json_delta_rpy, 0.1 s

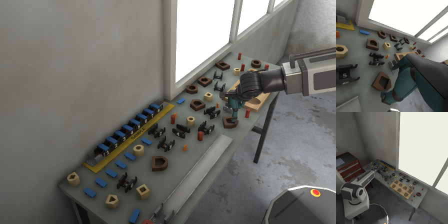R 492 281 69, 0 0 -100, 81 -59 0, 42, tips 15 5 122, 15 89 122, 7 36 86, -9 31 79, -18 32 71. Base. Camera -68 1010 761, 63 -46 -62, -59 -81 0

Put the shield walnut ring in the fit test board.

{"arm": {"position": {"x": 0.5, "y": -0.3, "z": -5.5}, "grip": 0.44, "thumb": {"thumb_x": 0.0, "thumb_y": 1.6, "thumb_z": 0.0}, "index": {"index_x": 0.1, "index_y": -2.5, "index_z": -0.2}}}
